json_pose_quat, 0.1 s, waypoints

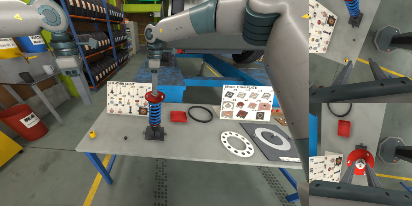R 649 0 385, 0 0 -100, -100 7 0, 38. L 506 282 428, 0 0 -100, -90 -44 0, 62. Base. Head 0 36. Camera 143 2 663, 81 0 -59, 0 -100 0
{"right": {"position": [0.649, 0.000, 0.385], "rotation": [0.000, 0.682, -0.731, -0.002], "gripper": 0.038}, "left": {"position": [0.506, 0.282, 0.428], "rotation": [0.002, -0.848, 0.530, -0.001], "gripper": 0.062}, "base": [0.000, 0.000, 0.000], "head": [0.000, 0.627]}

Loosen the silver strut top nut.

{"right": {"position": [0.649, 0.000, 0.384], "rotation": [0.000, 0.683, -0.730, -0.002], "gripper": 0.000}, "left": {"position": [0.506, 0.281, 0.428]}, "head": [-0.004, 0.627]}
